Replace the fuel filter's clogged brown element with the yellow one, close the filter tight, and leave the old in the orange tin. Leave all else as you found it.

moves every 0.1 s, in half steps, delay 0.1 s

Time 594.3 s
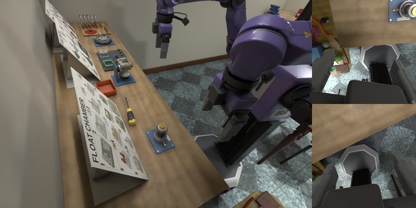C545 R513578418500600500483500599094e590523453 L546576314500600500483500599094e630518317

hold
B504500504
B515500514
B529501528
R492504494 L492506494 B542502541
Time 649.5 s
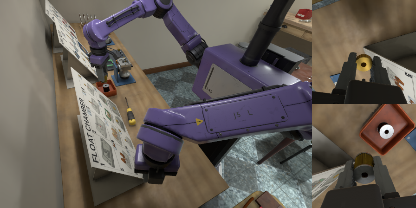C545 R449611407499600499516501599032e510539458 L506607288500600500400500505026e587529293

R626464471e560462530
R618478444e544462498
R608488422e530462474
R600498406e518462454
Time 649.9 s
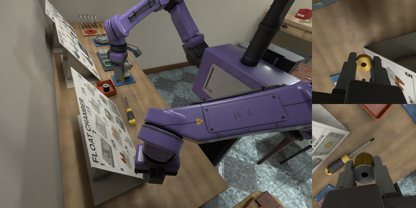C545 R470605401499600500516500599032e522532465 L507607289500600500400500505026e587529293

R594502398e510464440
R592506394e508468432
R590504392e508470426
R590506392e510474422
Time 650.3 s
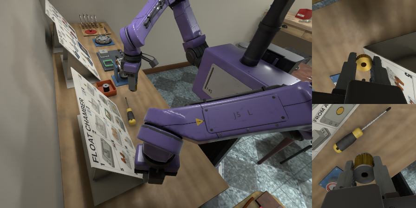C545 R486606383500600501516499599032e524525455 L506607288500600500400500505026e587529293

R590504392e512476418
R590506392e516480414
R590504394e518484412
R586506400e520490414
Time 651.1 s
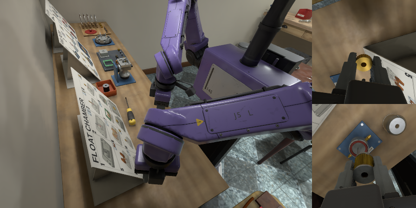C545 R515608348500600501516499599032e530519425 L507607288500600500400500505026e588529293

R518532480
R506524494
hold
hold
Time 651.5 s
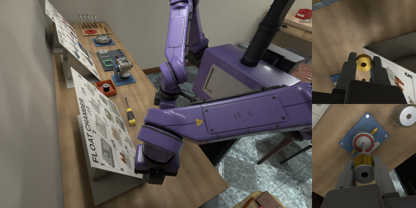C545 R518613345500600500516499599032e530520419 L506607288500600500400500505026e588529293

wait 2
R500504500
R500508500
R500512500
R500510500
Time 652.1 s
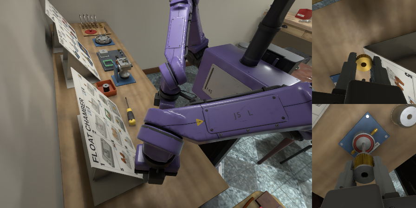C545 R518614345500600500516500599032e530520418 L507607288500600500400500505026e588529293

R500510500
R500510500
R500508500
hold
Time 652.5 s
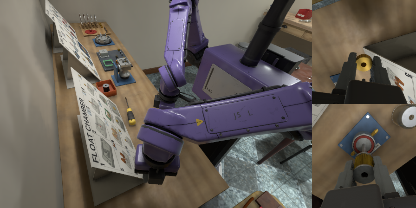C545 R518616345500600500516500599032e530521417 L507607288500600500400500505026e588529293

hold
hold
R502518502
R500536502
R500554502
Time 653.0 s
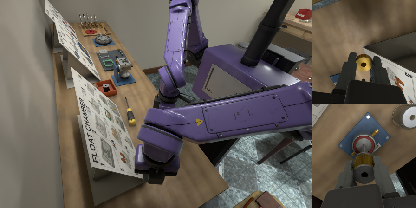C545 R518617345500600500516500599032e530521417 L507607288500600500400500505026e588529293

R500560500e484516476
R500560500
R502558500
R500546500
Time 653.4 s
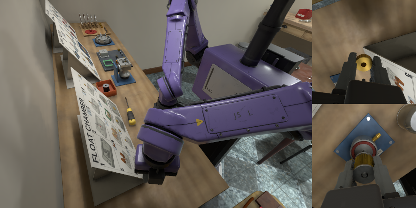C545 R518627345500600501516499599032e527524412 L507607288500600500400500505026e588529293

R500534500
hold
hold
R500500500
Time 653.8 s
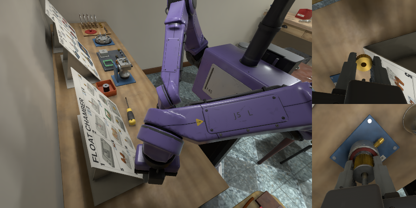C545 R518634345500600501516499599032e526526409 L507607288500600500400500505026e588529293

hold
hold
R500500500500500502516
hold
hold
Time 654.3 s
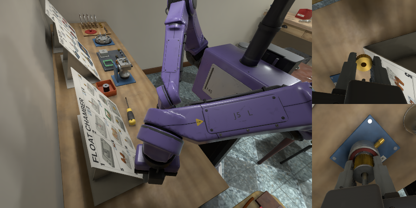C545 R518634345500600500516500599046e526526409 L506607288500600500400500505026e588529293

hold
R500488500
R500464500
R500432500
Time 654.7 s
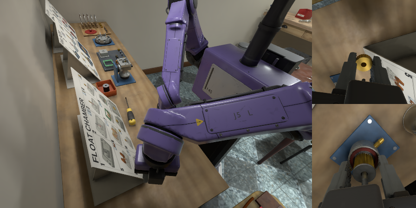C545 R518633345499600500516500599048e527525409 L506607288500600500400500505026e588529293

R502402502500500498505e510476550
R498396520500500500511e510474568
R492408552e510474586
R484444584500500500510
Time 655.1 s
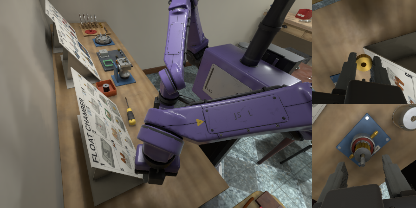C545 R518617346499600500516500599059e529521417 L507607288500600500400500505026e588529293

R482488606e490494604
R482526606502500498507e474510594
R484548592e470516570
R488556568e480514542
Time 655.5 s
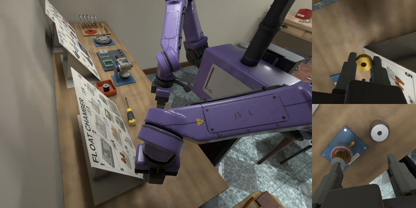C545 R515615364500600499516501599076e528519435 L507607289499600500400499505026e588529293

R494554546e486510520
R498540528e490506506
R500522514
hold
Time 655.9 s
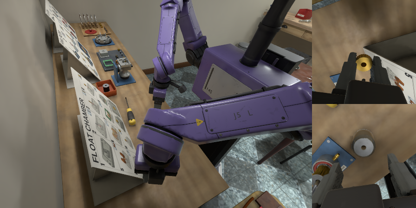C545 R514624372500600500516500599076e525522441 L507607288500600500400500505026e588529293

hold
hold
R492514502500500500503
R484532502500500500497
R480554502
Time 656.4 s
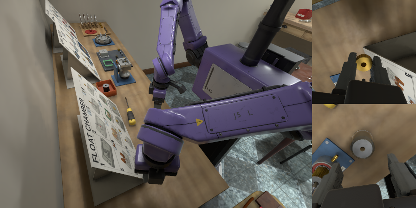C545 R513625372500600500516500599076e525522440 L507607288500600500400500505026e587529293

R484566502500500500496
R490568502500500500506e474518464
R496560500e478516466
R500546500e484514474
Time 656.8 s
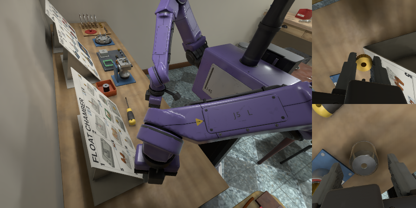C545 R510635373501600501516499599072e520524434 L506607288500600500400500505026e588529293

R500532500498500502500e490508480
R500518500
hold
hold
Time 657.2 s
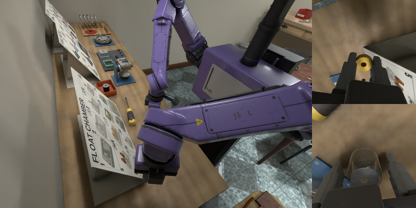C545 R510642373500600500516500599072e518526430 L506607288500600500400500505026e588529293

hold
R500500500500500500472
hold
hold
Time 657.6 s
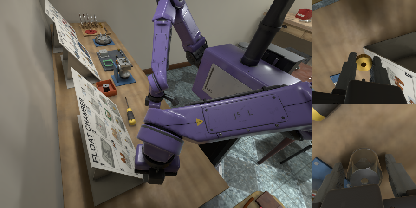C545 R510643373500600500516500599054e518526430 L507607288500600500400500505026e588529293

hold
R500496500
R500480500500500500493
R500456500500500500504
R502424500
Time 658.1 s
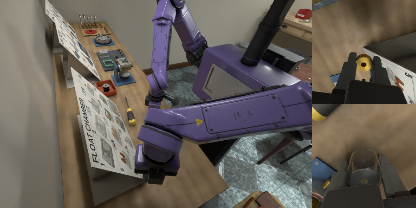C545 R510642373500600500516500599049e518526431 L506607288500600500400500505026e588529293

R502398500e532480562
R504380494e536480560
R508376480e524490550
R514392450e510494508
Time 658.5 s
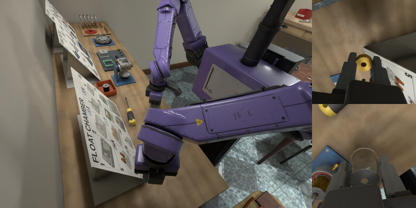C545 R510626372499600499516501599050e524522440 L507607288500600500400500505026e587529293

R522416418e504494460
R530450390e504492414
R534480380e506498394
R532524398e498508398
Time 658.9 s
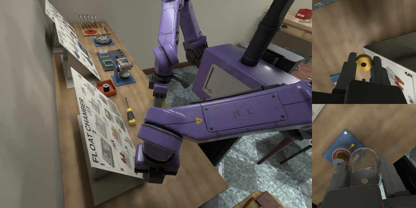C545 R513609360500600500516500599050e526521436 L506607289500600500400500505026e587529293

R524558426
R512576460
R504574484
R500562498
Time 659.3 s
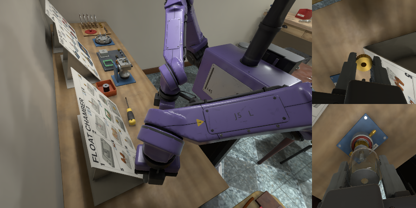C545 R518616345500600501516499599050e525523419 L507607288499600500400499505026e588529293

R500546500
R500526500
hold
hold
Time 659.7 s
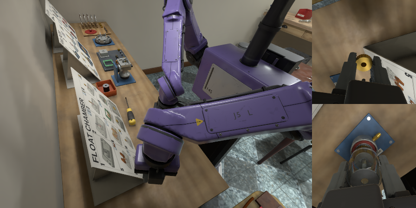C545 R518626345500600500516500599050e523525415 L507607288500600500400500505026e587529293

hold
hold
R500504500
R500508500
R500512502e490508498
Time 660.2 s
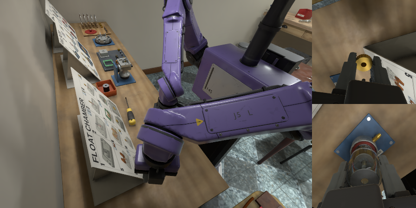C545 R518626345500600500516500599050e523525415 L507607288500600500400500505026e587529293

R500512502e490508498
R500512500e494508496
R500514500
R500514500
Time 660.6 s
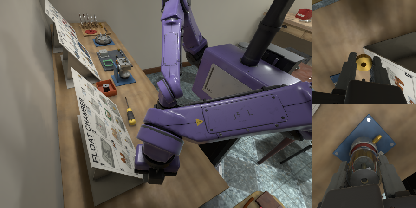C545 R518629345500600500516500599050e522526414 L506607288500600500400500505026e588529293

R500512500
R500512500
R500512500
R500512502
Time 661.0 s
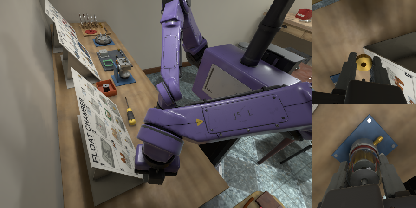C545 R518631345500600500516500599050e522527413 L507607288500600500400500505026e588529293

R502512500
R502508500
hold
hold
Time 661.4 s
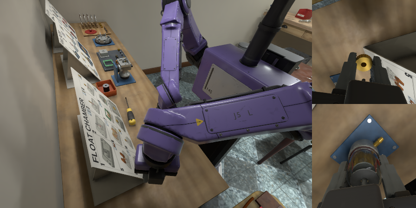C545 R518633345500600500516500599050e522528412 L507607288500600500400500505026e588529293

R500500500500500500517
hold
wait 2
R500496502
R500480502
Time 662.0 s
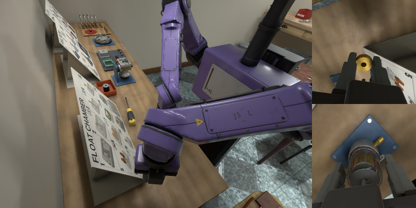C545 R518633345500600500516500599067e522528412 L507607288500600500400500505026e588529293

R500456500
R500424500e510480536
R498400502500500500504e512476546
R482392514
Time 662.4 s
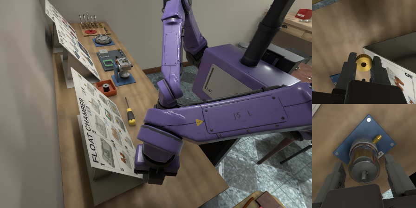C545 R518626345500600500516500599067e523525415 L506607288500600500400500505026e588529293

R460400528500500500504 L500500504
R434426548 L504500520500496500500
R414454564502500498505e478506570 L508500542500490500500
R402476574e470516570 L512502572500486500500
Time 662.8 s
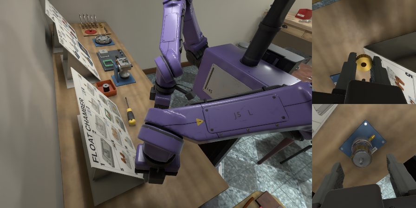C545 R512609349499600499516501599073e525522426 L507607289499600500400499504026e588529293

R396484578502500500505e470522568 L516504594500486498500
R396486578e476522562 L520506608500486498500
R398486576500500502506e478522558 L522504614500486500500
R402486572e480522552 L524504618500486500500
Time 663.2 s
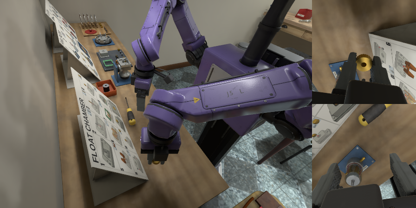C545 R495605362500600500516500599083e520525439 L509608304500600500400500496026e589525301

R406486570502500500505e480522544 L524504618500486500500
R414488564502500500500e484522534 L524506618502486500500
R424490556e486518526 L522506614502486500500
R440494544e490516520 L520508606502486500500
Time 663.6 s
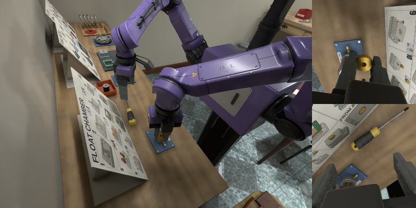C545 R478602375500600499515500599094e516529448 L514609325500600499401500487026e590520312

R456494532e492512514 L518512592500486500500
R474498520 L514524568500488500500
R488498508 L510536546500490500500
L506538522502492500500
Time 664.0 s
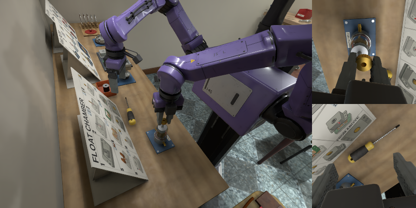C545 R469601382500600500515500599094e515532451 L517611342500600499402499479026e590519322

L502534508
L500520500
L500510500500500500500
hold
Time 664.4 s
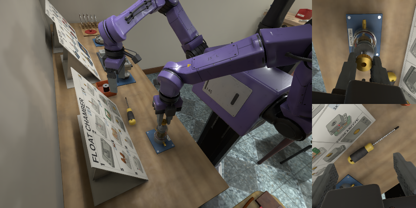C545 R469601382500600500515500599094e515532451 L518617345500600500403500475026e588520324

hold
hold
hold
L500502500
L500506500
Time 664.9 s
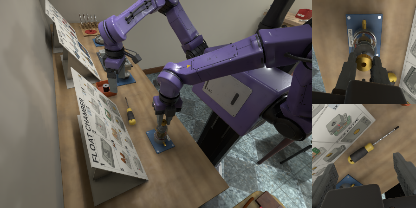C545 R469601382500600500515500599094e515532451 L518617345500600500403500475026e587520324

L500510500
L500512498
L500512498
L500512500
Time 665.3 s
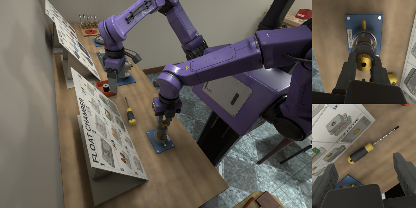C545 R469601382500600500515500599094e515532451 L518619345500600500403500475026e587520324

L500512500
L500510500
L500508500
hold
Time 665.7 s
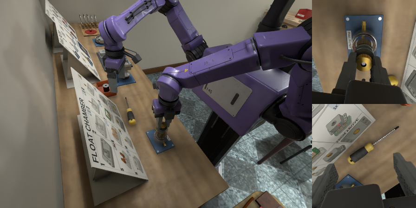C545 R469601382500600500515500599094e515532451 L518621345500600500403500475026e586521325

hold
L500500500500546500500e492506470
L500502500500594500500
L500502500500628500500
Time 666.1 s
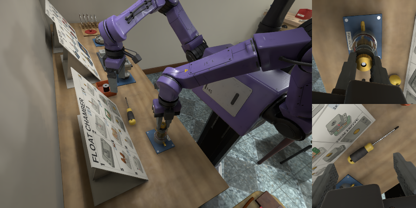C545 R469601382500600500515500599094e515532451 L518621345500600500401500489026e585521324

L500502500500634500500e482526422
L500502500500634500500
L500502500502634500500
L500502500502636498500e480542428
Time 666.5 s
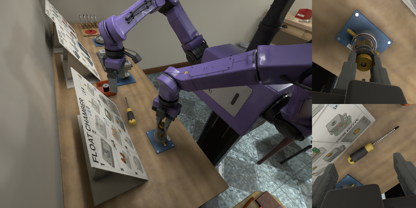C545 R469601382500600500515500599094e515532451 L518622345500600499424500565026e582525311

L500502500500636498500
L500502502500636500500e480552434
L500502502500634500500
L500502502500634500500e480556442
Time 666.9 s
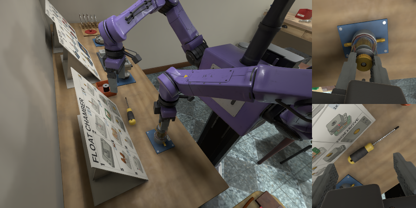C545 R469601382500600500515500599094e515532451 L518622345500600500498500600026e579532299

L500502502500634498500
L500502502500636498500e480560452
L500502502500636498500
L500502502502636500500e484562460
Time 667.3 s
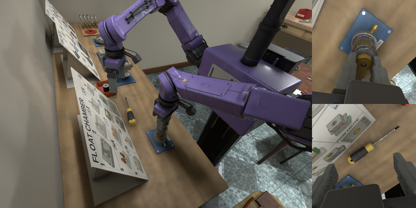C545 R469601382500600500515500599094e515531451 L518622345500600499573500568026e576542290

L500502502502634500500
L500502502502634500500e486564468
L500502502500634500500
L500502502500636500500e486564478
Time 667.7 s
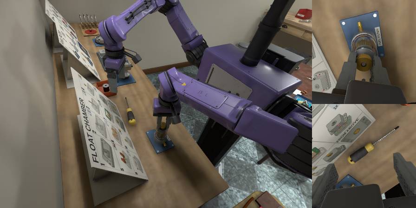C545 R469601382500600500515500599094e515531451 L518622345500600500600500492026e573552283

L500502502500636500500
L500502502500636498500e486564484
L500502502500636498500
L502502502502634498500e488564490
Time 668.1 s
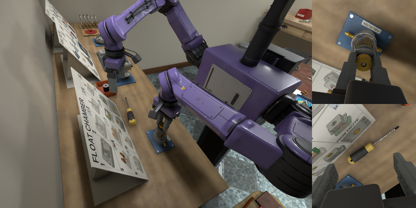C545 R469601382500600500515500599094e515532451 L518622345500600499561500421026e571562280

L502502502502634500500
L502502502502636500500e490564496
L502502502500636500500
L502502502500636500500e490566502
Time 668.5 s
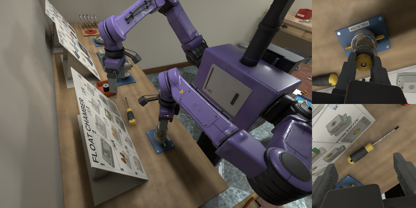C545 R469601382500600500515500599094e515532451 L518622345500600500482500402026e569573279

L502502502500620500515
L502502502500542500510
L500502500500454500500e502480500
L500500500500390500500
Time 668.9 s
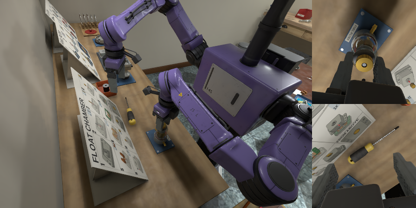C545 R469601382500600500515500599094e515531451 L518622345500600500435500424036e568582279

L500500500502370500500e508448498
L500498500502366500500
L500498500500366500500e510446502
L500500498500364500500
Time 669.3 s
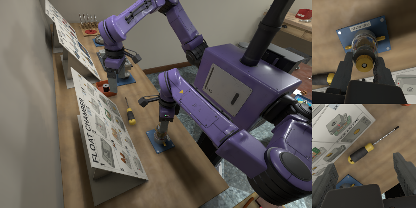C545 R469601382500600500515500599094e515531451 L518622345500600500507500400036e569573279

L500500500500366500500e510444510
L500498500500366500500
L500498500500366500500e510444514
L500498500500366500500
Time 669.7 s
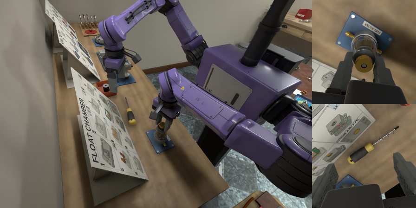C545 R469601382500600500515500599094e515532451 L518622345500600500579500439036e571562280

L500500500500366500500e512446520
L500500500500366500500
L502500500500366500500e514446526
L500498500500366500500
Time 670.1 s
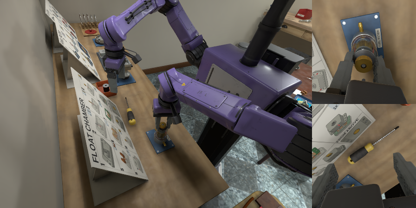C545 R469601382500600500515500599094e515532451 L518622345500600500598500518036e573552284

L500498500500366500500e514446532
L500498500500366500500
L500500500500366500500e516448540
L500500500500366500500
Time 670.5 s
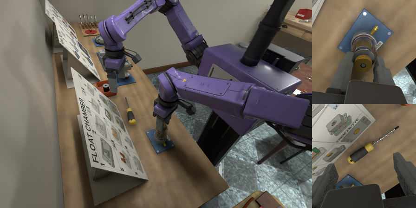C545 R469601382500600500515500599094e515531451 L518622345500600500553500585036e576542290

L500498500500366500500
L500498500500366500500e520452554
L500498500500366502500
L502500500500366500500
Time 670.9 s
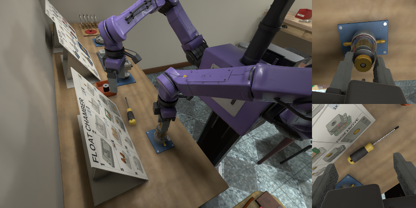C545 R469601382500600500515500599094e515531451 L518622345500600500472500596036e579532300

L500500500500366500500e518462564
L500500500500366500500
L500498500500366502500
L500498498500366500500e518474570
